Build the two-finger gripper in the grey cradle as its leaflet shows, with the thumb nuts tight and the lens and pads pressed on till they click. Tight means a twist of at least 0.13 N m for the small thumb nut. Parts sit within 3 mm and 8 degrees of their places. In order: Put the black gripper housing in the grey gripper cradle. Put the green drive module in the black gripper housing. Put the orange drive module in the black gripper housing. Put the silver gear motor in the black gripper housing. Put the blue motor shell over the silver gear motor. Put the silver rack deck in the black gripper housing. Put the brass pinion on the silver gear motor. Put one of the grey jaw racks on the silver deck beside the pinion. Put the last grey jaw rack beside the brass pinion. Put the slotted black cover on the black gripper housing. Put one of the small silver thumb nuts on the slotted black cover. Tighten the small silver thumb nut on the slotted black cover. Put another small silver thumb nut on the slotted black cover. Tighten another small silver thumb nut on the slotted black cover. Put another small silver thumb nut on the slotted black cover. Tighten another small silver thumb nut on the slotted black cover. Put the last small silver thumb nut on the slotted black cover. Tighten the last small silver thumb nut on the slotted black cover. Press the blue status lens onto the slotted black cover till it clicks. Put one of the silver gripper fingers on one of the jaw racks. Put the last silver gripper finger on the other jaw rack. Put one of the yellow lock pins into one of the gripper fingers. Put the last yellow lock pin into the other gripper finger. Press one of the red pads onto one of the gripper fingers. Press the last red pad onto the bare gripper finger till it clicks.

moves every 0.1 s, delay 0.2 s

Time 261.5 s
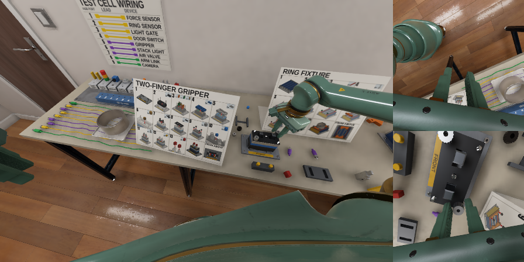C553 R587616333500600500458500591023e629543276 L413566274500600500439500579025e363535226

R500500500500445500500
R500500500500453500489
R500500500500492500500
R499499500500533500500
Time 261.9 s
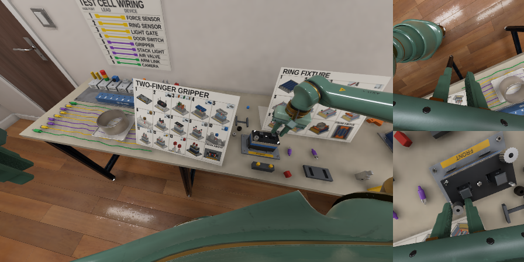C553 R587616333500600500405500531022e630543276 L413566274500600500439500579025e363535226

R499499500500551500500
R499499500501555500500
R500499500501555500500
R500499500500555500500
